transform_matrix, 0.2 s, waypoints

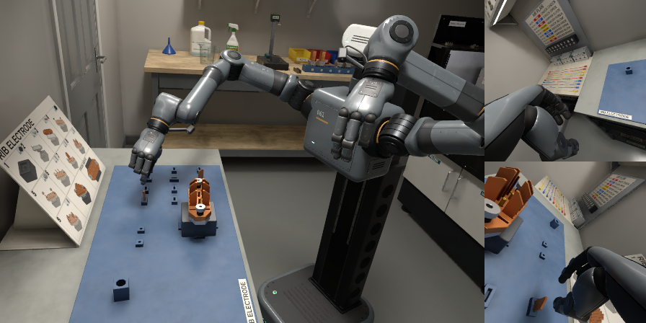R 722 -136 107, 25 -4 -97, 65 74 14, 12, tips 17 26 124, 25 67 125, 6 44 75, -13 40 66. L 473 354 376, -1 0 -100, -88 -47 1, 35, tips 17 -21 124, 26 -72 125, 6 -72 124, -13 -40 67. Base. Camera 991 779 650, -49 -74 -45, -85 51 9
right matrix: -0.715 0.653 0.249 0.722 0.667 0.744 -0.038 -0.136 -0.210 0.139 -0.968 0.107; gripper: 0.012; thumb: 0.017 0.026 0.124; index: 0.025 0.067 0.125; middle: 0.006 0.044 0.075; ring: -0.013 0.040 0.066
left matrix: 0.469 -0.883 -0.009 0.473 -0.883 -0.469 0.004 0.354 -0.008 0.006 -1.000 0.376; gripper: 0.035; thumb: 0.017 -0.021 0.124; index: 0.026 -0.072 0.125; middle: 0.006 -0.072 0.124; ring: -0.013 -0.040 0.067
base: 0.000 0.000 0.000

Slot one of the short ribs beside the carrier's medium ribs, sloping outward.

right matrix: -0.753 0.605 0.259 0.725 0.622 0.783 -0.023 -0.143 -0.217 0.143 -0.966 0.074; thumb: 0.017 0.027 0.124; middle: 0.006 0.044 0.074
left matrix: 0.469 -0.883 -0.009 0.474 -0.883 -0.469 0.005 0.355 -0.009 0.006 -1.000 0.375; thumb: 0.017 -0.021 0.123
